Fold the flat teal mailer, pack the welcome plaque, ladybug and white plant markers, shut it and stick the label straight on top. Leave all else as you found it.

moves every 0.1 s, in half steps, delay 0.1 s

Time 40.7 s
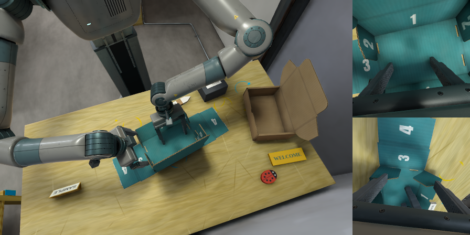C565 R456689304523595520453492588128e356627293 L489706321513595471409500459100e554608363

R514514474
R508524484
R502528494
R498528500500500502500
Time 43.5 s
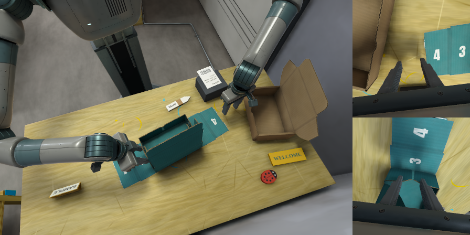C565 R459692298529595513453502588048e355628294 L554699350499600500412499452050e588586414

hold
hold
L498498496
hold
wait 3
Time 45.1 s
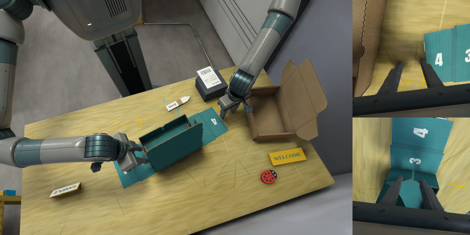C565 R459692298529595513453502588048e355628294 L552708349500600500412500453050e586591409

L484476492
L486458492
L480444490
L470440484496500508500
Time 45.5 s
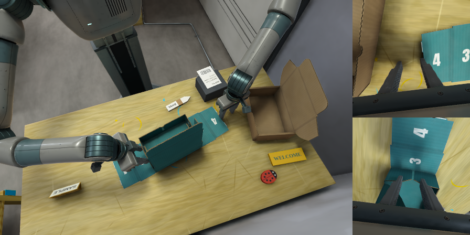C565 R459692298528595513453502588048e355628294 L551706349501600500412501453049e586590408

L460444480492500514500
L452458474488500524500
L446474470482500532500
L442492470478500540500
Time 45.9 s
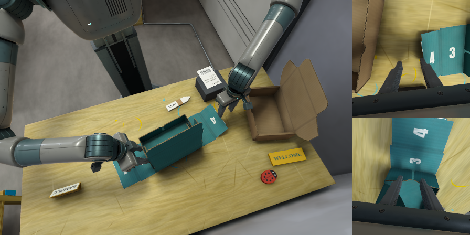C565 R459692298529595513453502588048e355628294 L547697346496600498412496453048e587586410

L444504470476500542500e506524538
L452496474482500532500
L460478476
L462448476
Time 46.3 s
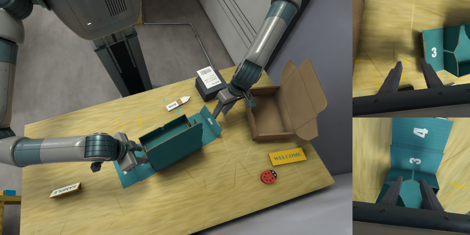C565 R459692298529595513453502588047e355628294 L539696342476596487415472455050e588589416

L454440474
L440442470494500498500
L428448464490500494500
L414460460486500492500
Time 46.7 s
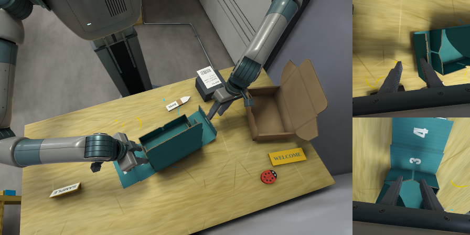C565 R459692298529595513453502588047e354628294 L532688338473595485416469456050e588586415

L408472457484500492500e482500436
L406490459484500492500e478512430
L410506461482500492500e472526428
L422524468482500492500
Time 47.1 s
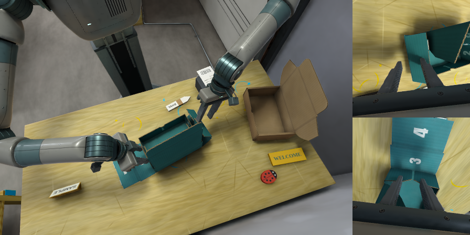C565 R459692298529595513452502588047e355628294 L519683332478595477415470458050e586586406

L430534466482502492500
L446544472490500492500
L458542476496498488500
L472542486502496478500
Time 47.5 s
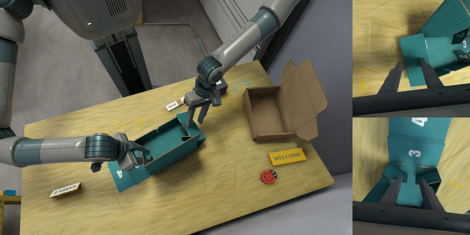C565 R458692298528595514452501588049e355628294 L509686328482593469413470460050e582591398

L482540494504492466500
L494542502504490456500
L502544510502488452500e439540410
L510558518498488454500e438550422
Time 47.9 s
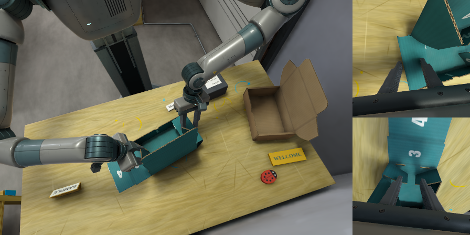C565 R458692298528595514452501588048e355628294 L506691326497595469411483457049e576596387

L518570524496488456500
L520574524500490466500
R502502496500500500500 L504502496500500500500
L504504496506502506500
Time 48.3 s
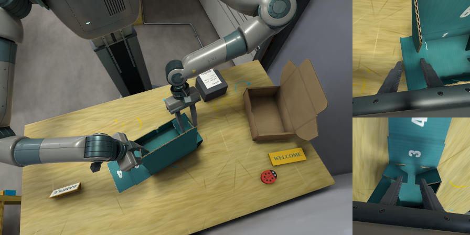C565 R458692298528595514453501588048e355628294 L506690326517590461412496452050e569600378

hold
hold
hold
R480508496498496502500 L500510502506504510500e508492514
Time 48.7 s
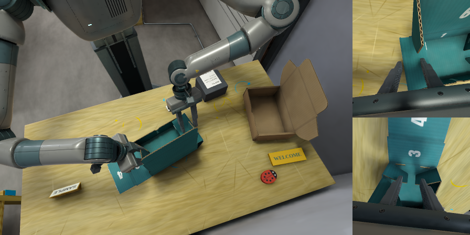C565 R459692297528595514453501588048e354628294 L506690326513591462412493453050e571600381

R464514490498494504500 L498516504508506524500e526486538
R460524488 L496520506510508538500
R468532490 L496520506510510540500
R478534494500498506500 L490516502512506532500
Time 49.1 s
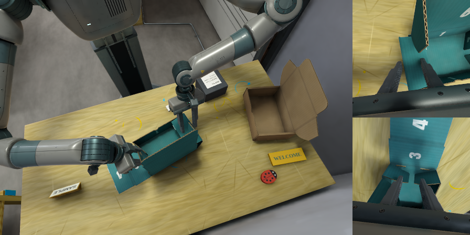C565 R456692296528595514451502587046e352627294 L505690325503593464412486455050e574598385

L484508494512504520500
L478504490
R486530498 L474502486
L482500488
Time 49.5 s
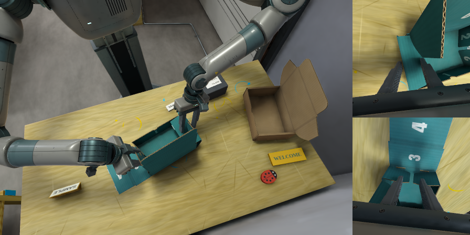C565 R455692296528595515450502587045e351627294 L503691325488594469414475457050e577596389

hold
hold
hold
R492530502 L490506500502498494500
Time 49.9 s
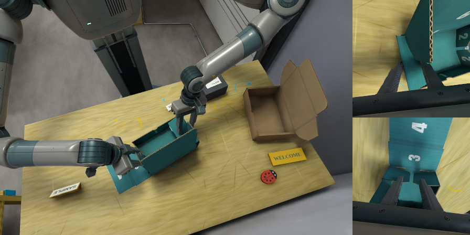C565 R455692296529595515450501587045e351627294 L501691324488595470413475457050e575596386

R496530504 L484510500502494488500
R498530504 L484516502504494480500
L488522504504492474500e456514438
L498530510504492466500
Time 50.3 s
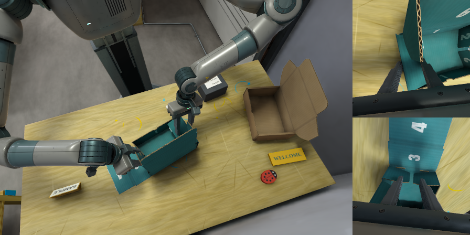C565 R455692296528595515450501587045e351627294 L499693324495596471413481454050e573598382

L504536514500490460500
L514538520496490456500
L518534522492490458500
L518526518494492468500
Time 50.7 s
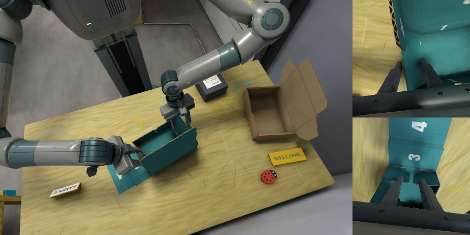C565 R455692296528595515450501587045e352627294 L500698326516594471414499450050e564602372

hold
hold
hold
L504504502
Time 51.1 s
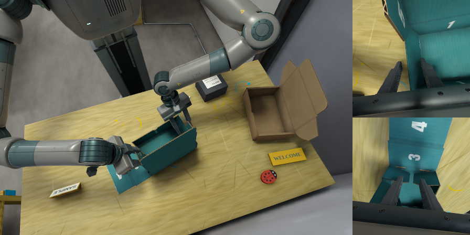C565 R455692296528595515450501587045e352627294 L501700328527591469415506447050e559606368

hold
R492522504496492504460 L502508506500502496460
R490510508492478504460 L502518510496504492500
R488502512488464502467 L500526512494504490500e484522492
